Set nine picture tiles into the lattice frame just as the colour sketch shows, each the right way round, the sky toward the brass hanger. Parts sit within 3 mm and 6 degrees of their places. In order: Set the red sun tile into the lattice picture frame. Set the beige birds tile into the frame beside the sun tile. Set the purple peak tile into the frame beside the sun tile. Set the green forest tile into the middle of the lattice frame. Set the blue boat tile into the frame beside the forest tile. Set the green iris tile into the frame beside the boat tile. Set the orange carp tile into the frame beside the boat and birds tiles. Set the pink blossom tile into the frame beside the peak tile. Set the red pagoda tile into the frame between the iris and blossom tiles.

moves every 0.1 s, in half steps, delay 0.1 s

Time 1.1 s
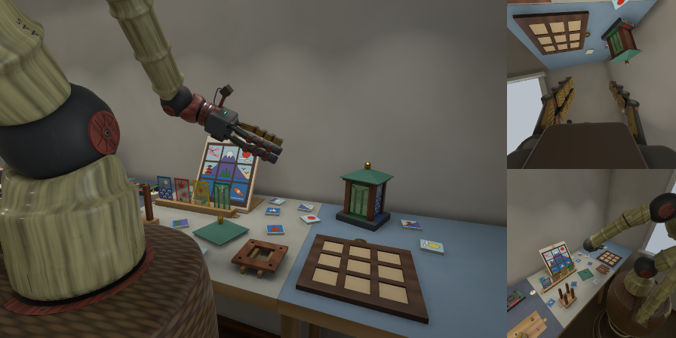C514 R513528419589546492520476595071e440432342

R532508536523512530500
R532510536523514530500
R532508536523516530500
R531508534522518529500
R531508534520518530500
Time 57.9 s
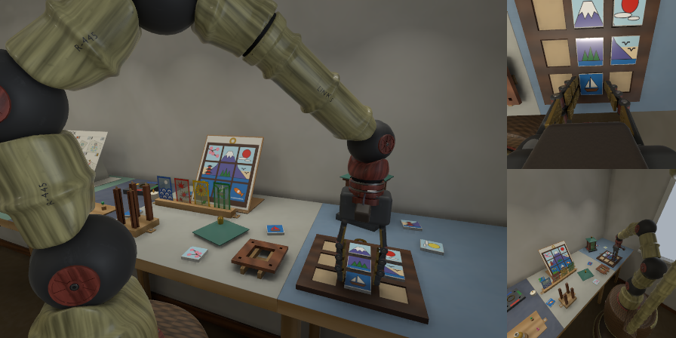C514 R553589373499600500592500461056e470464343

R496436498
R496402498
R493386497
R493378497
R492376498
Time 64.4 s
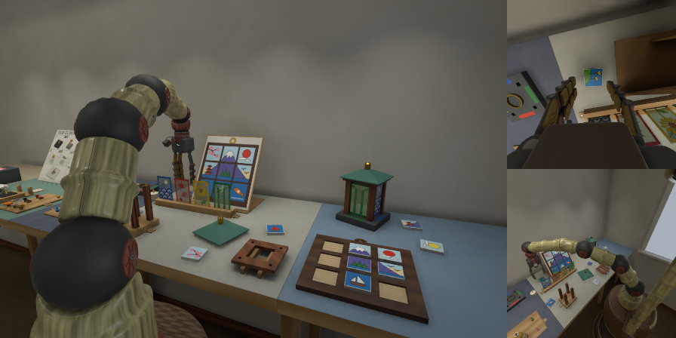C514 R423581526501600500584499446066e431494421

R503514498
hold
hold
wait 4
R502494496
hold
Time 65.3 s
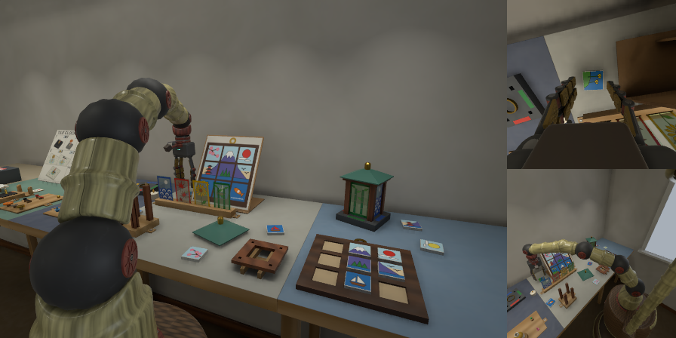C514 R423584526501600500584500446066e431496422

hold
hold
R502504496
R504512495
R505524494500498500500
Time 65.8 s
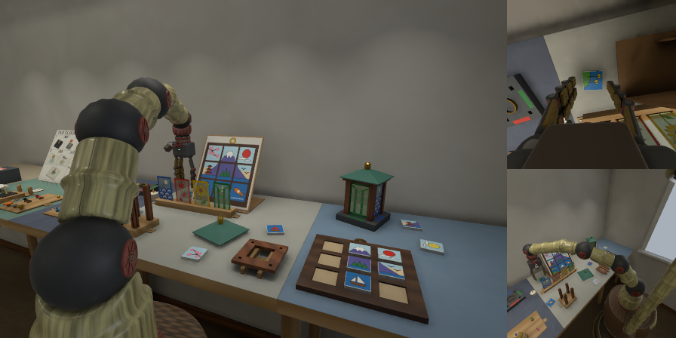C514 R423585526501600500584500446066e432496422

R505528494500496500500
R503530493
R502524496501498502476
R502516496
R502510496
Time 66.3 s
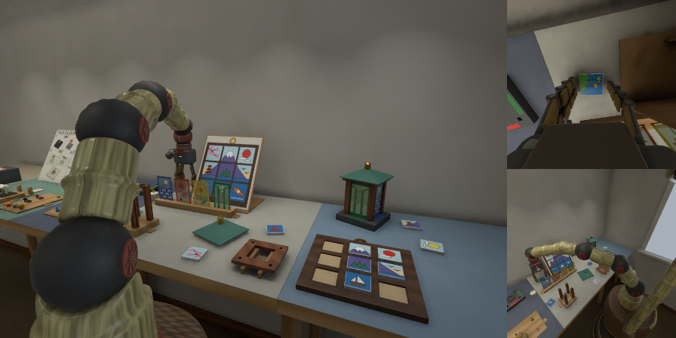C514 R424592526500600500585500448066e432498423

R501506497
hold
hold
hold
hold
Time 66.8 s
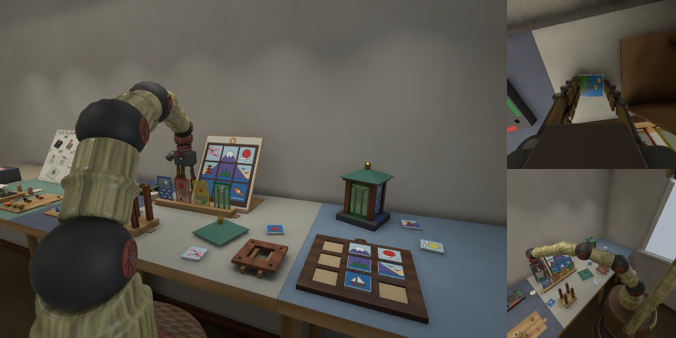C514 R424594526500600500585500448051e432498423

hold
R501486497
R499472496
R497444492502500499500
R493422486504498499500
R484400477507494500500
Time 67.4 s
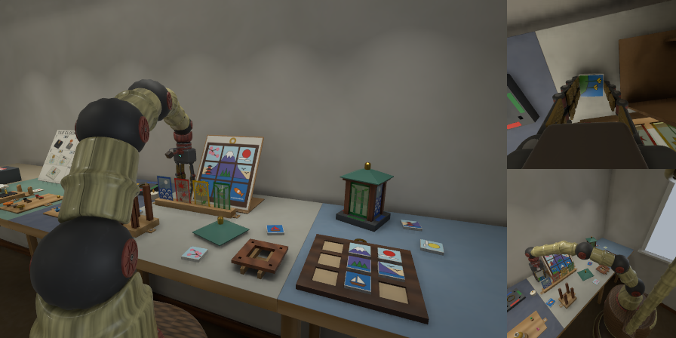C514 R424590525500600500585500448051e432496422

R477390467508492502500
R472386463510492500500
R475392457513490501500
R496406442517486500500
R527422426519480499500
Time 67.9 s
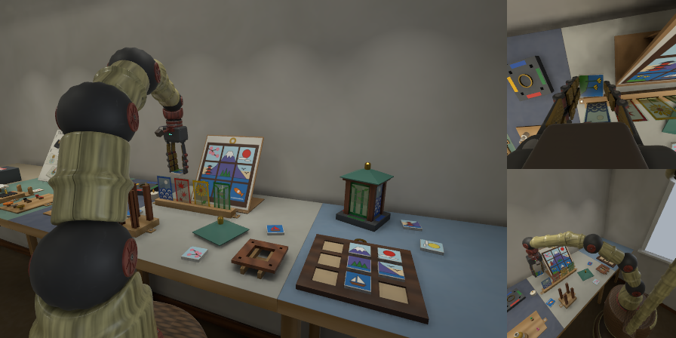C514 R418564518500600509588505454051e430479407

R557442417523478499500
R573460416525476495500
R581480417528474491500
R582488419527474486500
R583494423526476485500
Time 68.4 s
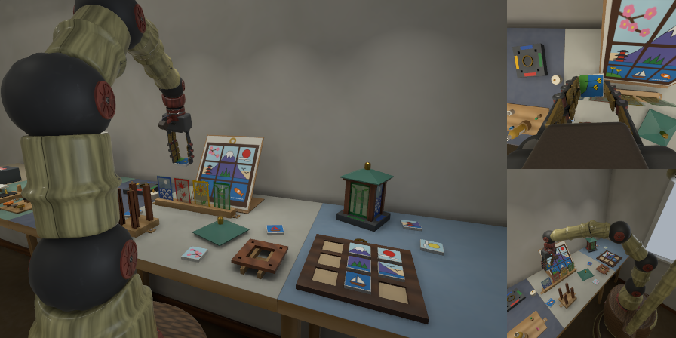C514 R431551499499595530596510473051e437461375

R584496425525476480500
R585500427523476477500
R587504428522478475500
R588506427518478473500
R593508426513478469500
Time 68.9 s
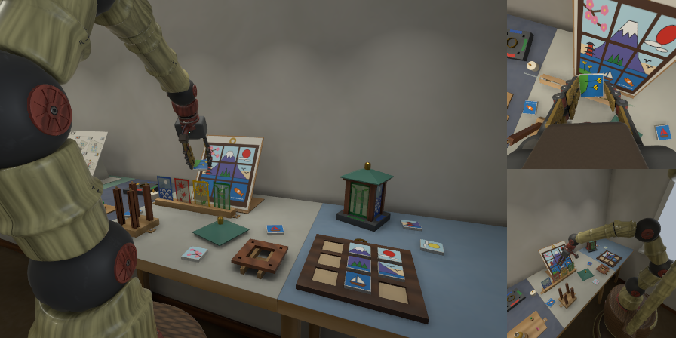C514 R452552481504586551600497496051e440456347

R594508425506480467500
R594510425501480466500
R594512425496480466500
R594514425490480468500
R589514429479482473500
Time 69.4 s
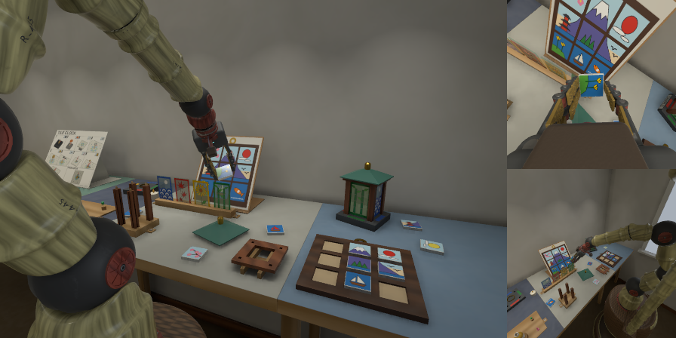C514 R474555463516580558595471514051e438457330

R584514432471482479500
R581512434467482484500
R578512434465482488500
R576512433464482491500
R573512433465480495500
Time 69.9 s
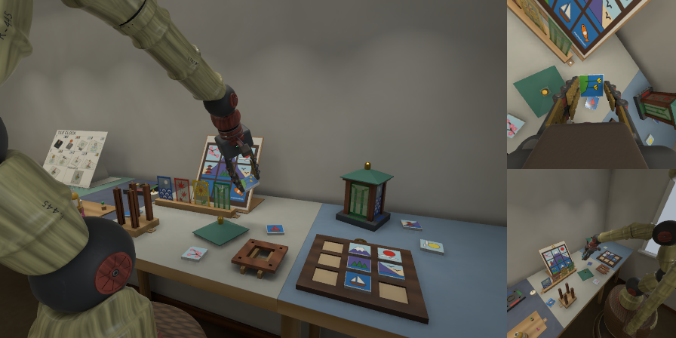C514 R495559446520588543584462538051e438456330

R573514430464478498500
R573514430465478502500
R574516427465478505500
R573514426467478508500
R570516422469476512500
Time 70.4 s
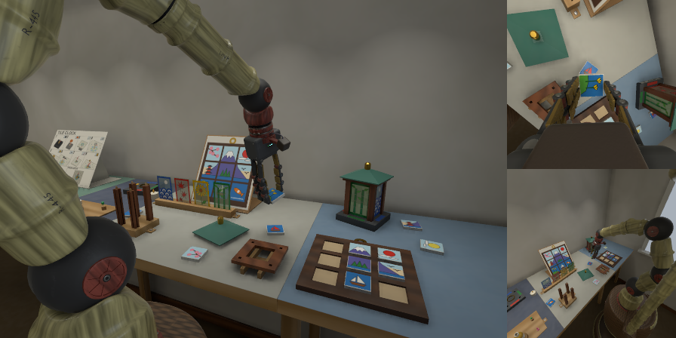C514 R511563430515596523575474561051e444454339

R568516419471476515500
R566520416477474513500
R564522410484474509500
R553524400491474504500
R541526394496476501500
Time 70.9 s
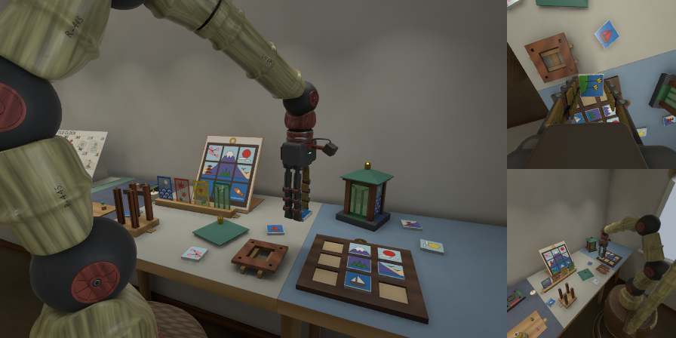C514 R529569409501600502559498581051e455455346

R530536392497476499500
R522544398496478498500
R514552415496482498500
R512554436497486499500
R506546462
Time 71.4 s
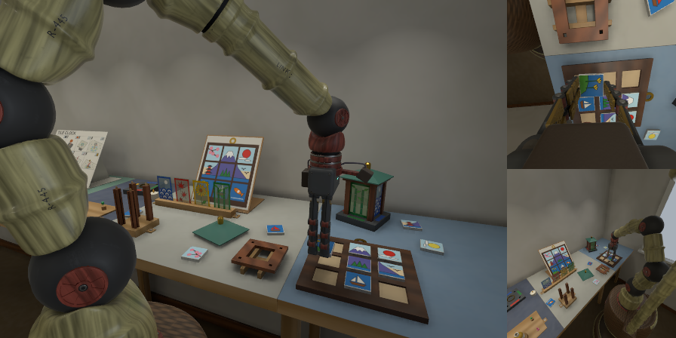C514 R537579384500600501542499591051e457456341

R503530483
R499514496
hold
hold
hold
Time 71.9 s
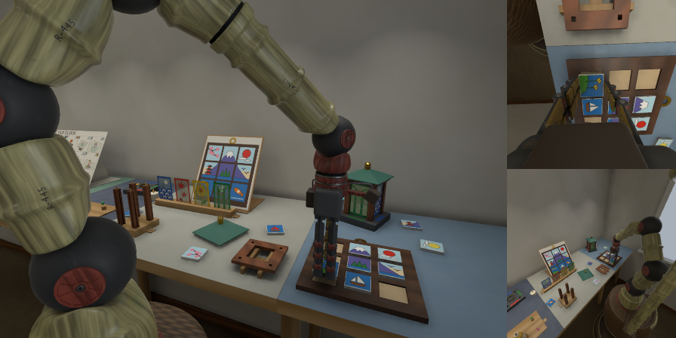C514 R538587379500600500539500592051e460458342

hold
hold
R496498501
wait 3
R499502498
R499508498
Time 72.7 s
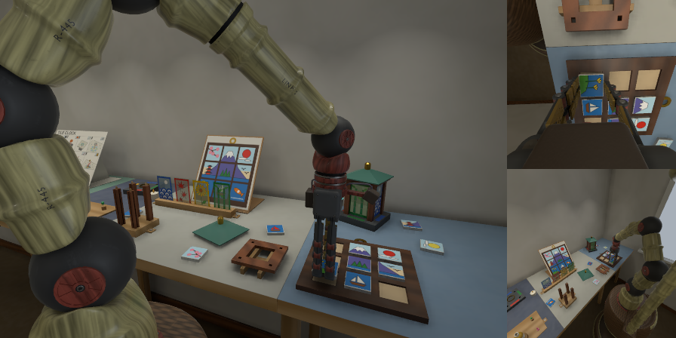C514 R537587379500600500539500592051e460458342

R497512499
R497510499
R497508499
R499506498
R499504498
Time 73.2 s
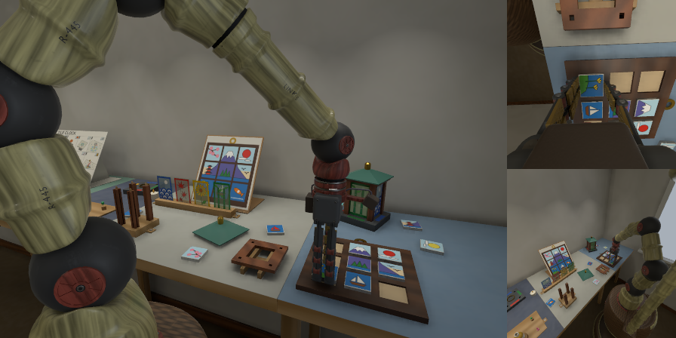C514 R537590379499600500539500592051e461459343

R499504498500500500510
R497500499500500500505
hold
hold
hold
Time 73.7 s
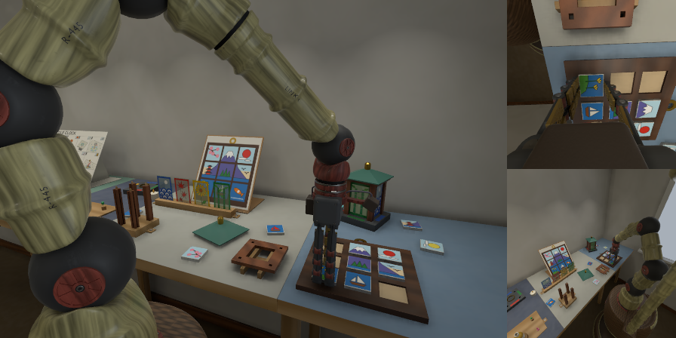C514 R538591379499600500539500592051e462459343

hold
hold
R498486497
R496472501500500500510
R491452518
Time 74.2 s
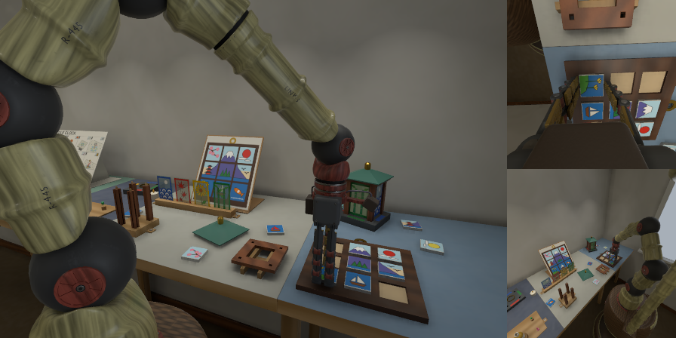C514 R537590379499600500539500592056e462459343

R480442541
R468444570502498499500
R459456592
R453466605500496500500
R451474609502496499500
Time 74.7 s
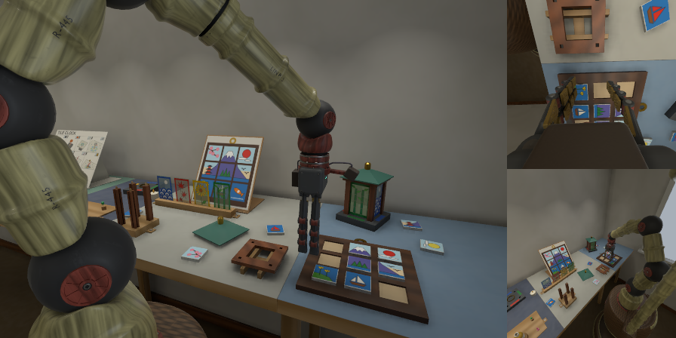C514 R531578394500600500538500592066e456456343

R443476605508496494500
R434476599516496489500
R422474591525496483500
R414476583531496481500
R409476580535496483500
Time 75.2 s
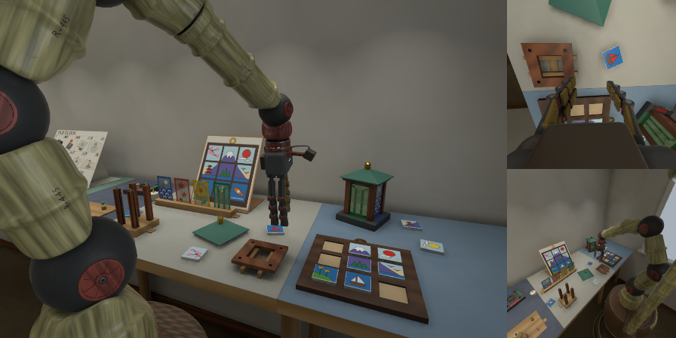C514 R515573419510599510535487593066e449455344

R407478576536496485500
R402478573536496489500
R400478569536494492500
R398476563529492500500
R396478560519492506500
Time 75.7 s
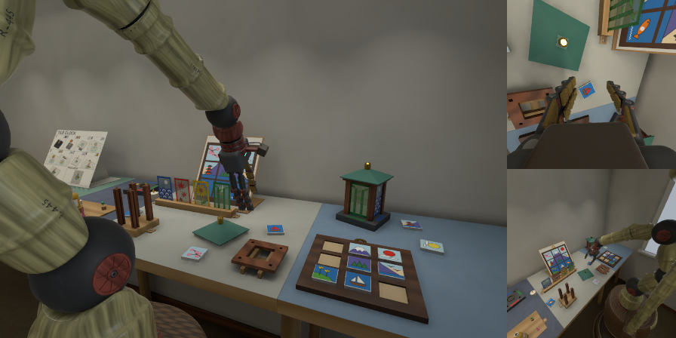C514 R492568438520590538528458586066e438455330

R396478560514492510500
R394480558512492511500
R392478555515492511500
R391478553518492512500
R390478552519492514500
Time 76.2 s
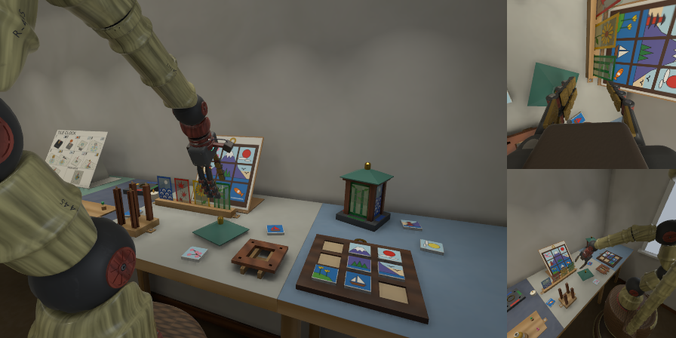C514 R466563452512586549527449582066e438455328

R391478551519490514500
R390478549516490513500
R390480549509490513500
R388482548505492514500
R388482548503492515500
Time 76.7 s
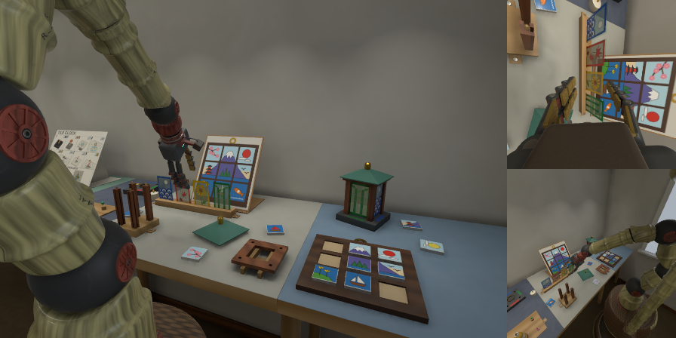C514 R439559465501581559526443578066e439455330

R388484546500492514500
R388484546496490512500
R387488544490492510500
R386492542481492508500
R385498538472494505500
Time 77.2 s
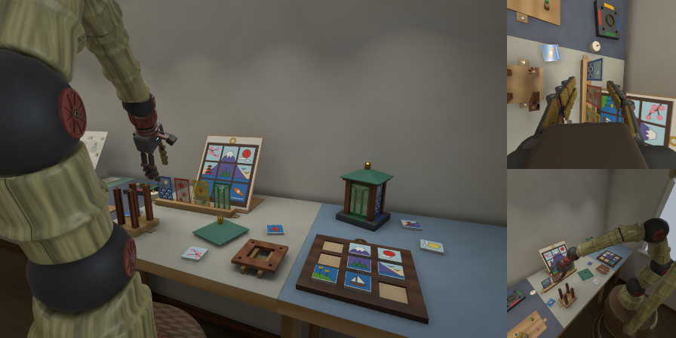C514 R411556477491583555527449582066e437455343

R387504534467494501500
R396526518462494497500
R411548501461494496500
R446574474461496493500
R480590458463496489500
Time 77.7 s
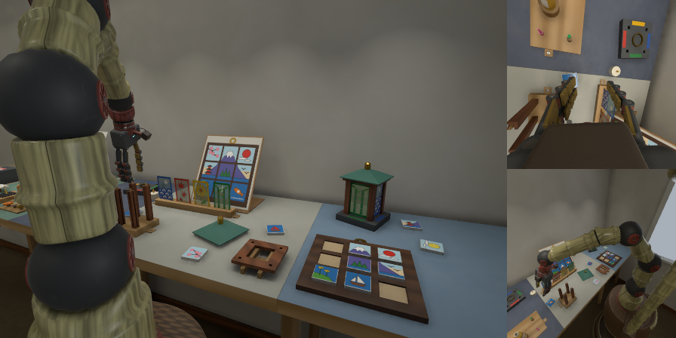C514 R385563482491596526522476595066e426458368

R501592453468498488500
R503582466472498490500
R502558482478498493500
R502538492487498495500
R502514496
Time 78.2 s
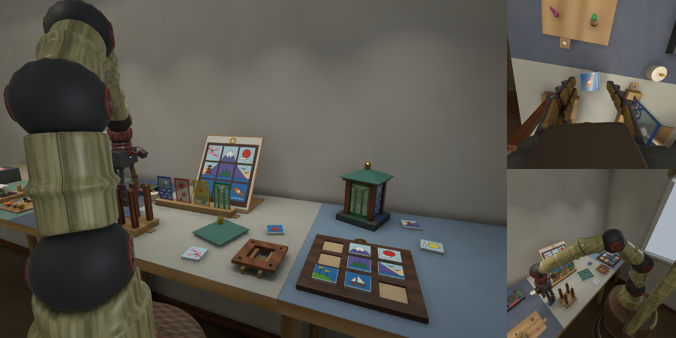C514 R384583474499600501519499598066e419467384

R502502496
hold
R502496499
hold
hold
hold
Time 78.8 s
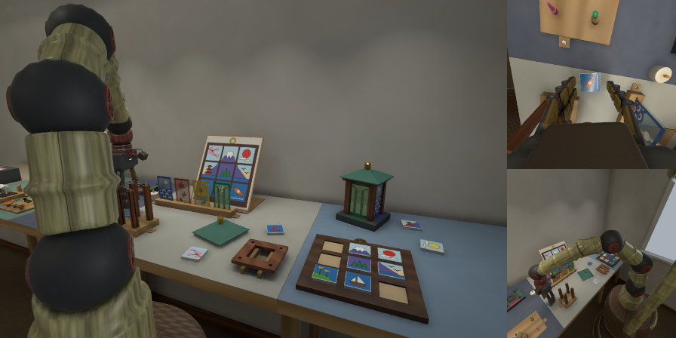C514 R384584474500600500519500598066e418468385

R504496495
hold
hold
R502496499
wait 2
R502502496
R504510495
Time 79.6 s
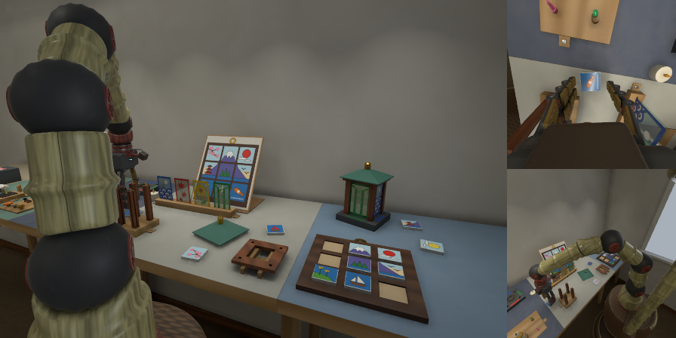C514 R384584474500600501519499598066e419468385

R505522494498498501500
R505528497500496500500
R505530497
R502524496500498500476
R502516496
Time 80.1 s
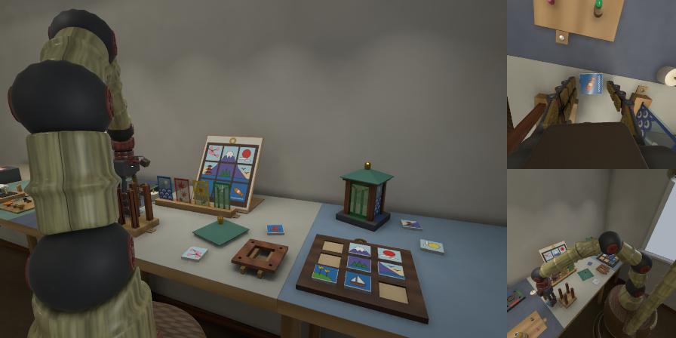C514 R385591473500600500518500598066e418469387

R502510499
R502504499
R501500497
hold
hold
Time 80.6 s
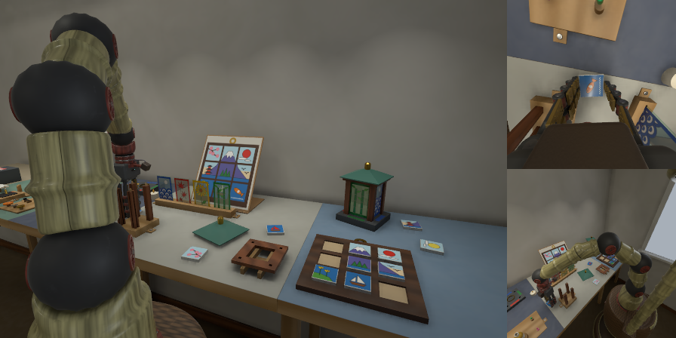C514 R385594473500600500517500598051e418471388

hold
hold
hold
R502486499
R502472499503502501500
R502446499507510503500
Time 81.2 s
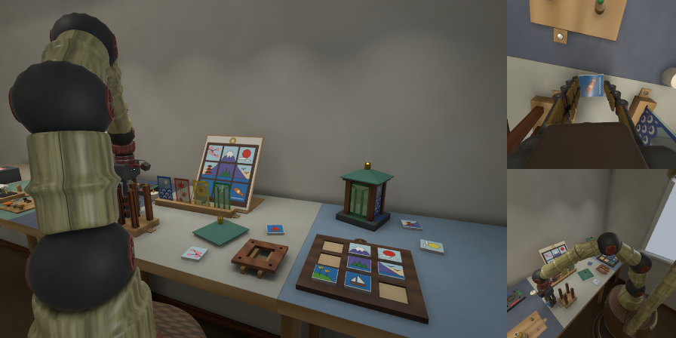C514 R385593473500600500517500598051e418470388

R502426496512518506500
R504404495516526509500
R508394494518530509500
R511390495518534512500
R515394494518534512500
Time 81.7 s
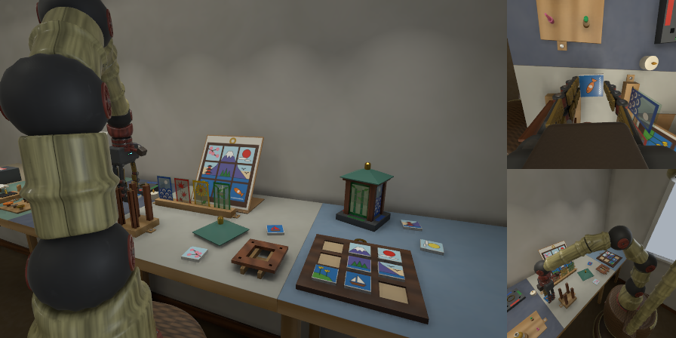C514 R386575473496599511533491594051e423462376

R523398491516534513500
R530400487517534515500
R542408480517534515500
R555420474516534513500
R571444468516534513500
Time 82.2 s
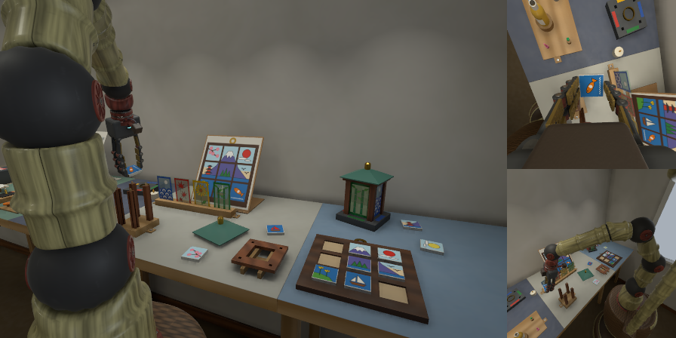C514 R392550471490595529561483577051e431453356

R581468466516534513500
R588490461518534512500
R591498459515536511500
R594504457512536511500
R597506457507538510500
